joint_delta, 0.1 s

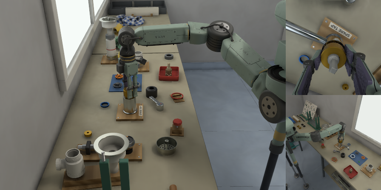R joints 78 110 -99 74 -68 87 152, 690 -389 116, 0 0 -100, -39 92 0, 49. Torso joints 586. Base. Camera 753 729 738, -10 -86 -50, -99 12 -2

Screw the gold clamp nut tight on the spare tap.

R500500500500500500498494 B500500500
